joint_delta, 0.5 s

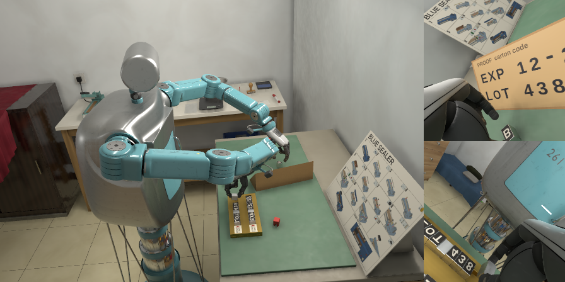R joints 84 -7 -104 57 124 -99 -125, 353 19 69, -13 -2 -99, -98 -14 13, 8, tips 15 31 124, 16 62 125, 7 45 62. L joints 75 61 -90 95 72 -37 11, 530 298 57, 0 -1 -100, -88 47 0, 22, tips 15 -21 124, 15 -72 125, 6 -44 74. Torso joints 355. Base. Camera 498 -1062 912, -17 86 -48, 99 14 -10

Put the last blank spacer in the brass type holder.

R467503529484456491500492t502517495i502484494m500500500 L501501501504496498504501t500500500i500500500m500500500 T499 B500500500
